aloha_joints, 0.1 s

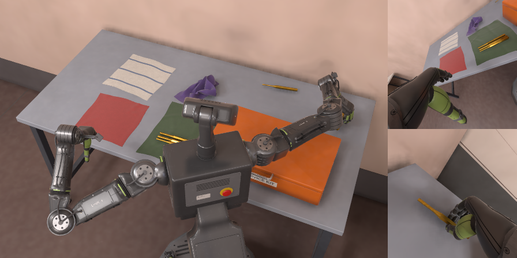R joints 103 78 -124 58 68 -85 111, 329 -744 32, 0 -1 -100, -59 -80 0, 11, tips 15 33 124, 20 59 126, 4 58 126, -13 57 121, -28 53 109. L joints 120 111 -80 129 106 -89 1, 270 400 233, 0 0 -100, -94 35 0, 96, tips 15 12 123, 21 -106 124, 4 -106 125, -13 -107 122, -28 -104 102. Torso joints 339. Base. Camera -917 248 1562, 66 -15 -74, -24 -97 -2
[2.103, 1.941, -1.404, 2.250, 1.851, -1.558, 0.025, 1.00, 0.015, 0.012, 0.123, 0.021, -0.106, 0.124, 0.004, -0.106, 0.125, -0.013, -0.107, 0.122, -0.028, -0.104, 0.102, 1.803, 1.354, -2.166, 1.020, 1.183, -1.490, 1.944, 0.11, 0.015, 0.033, 0.124, 0.020, 0.059, 0.126, 0.004, 0.058, 0.126, -0.013, 0.057, 0.121, -0.028, 0.053, 0.109, 0.339, 0.000, 0.000, 0.000]

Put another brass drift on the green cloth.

[2.103, 1.942, -1.405, 2.250, 1.851, -1.558, 0.024, 1.00, 0.015, 0.012, 0.123, 0.021, -0.106, 0.124, 0.004, -0.106, 0.125, -0.013, -0.107, 0.122, -0.028, -0.104, 0.102, 1.826, 1.362, -2.154, 1.025, 1.166, -1.516, 1.929, 0.00, 0.017, 0.053, 0.117, 0.020, 0.045, 0.121, 0.005, 0.051, 0.123, -0.013, 0.056, 0.120, -0.028, 0.053, 0.109, 0.339, 0.000, 0.000, 0.000]
